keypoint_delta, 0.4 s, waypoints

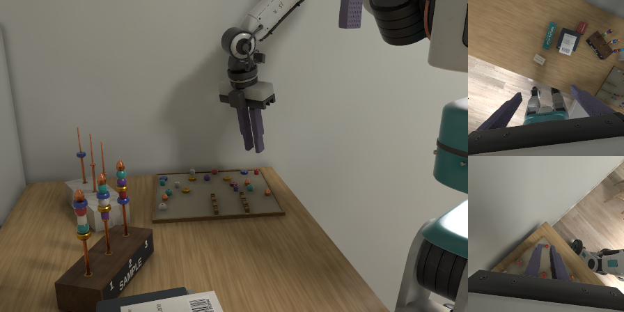R 50 335 1068, 16 97 20, 77 0 -63, 21. L 162 13 422, 0 100 0, -66 0 75, 128. Base. Camera 416, 0 32 95, 100 0 0

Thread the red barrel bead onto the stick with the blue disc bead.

R510531508511501498504501490 L499500500 B500500500
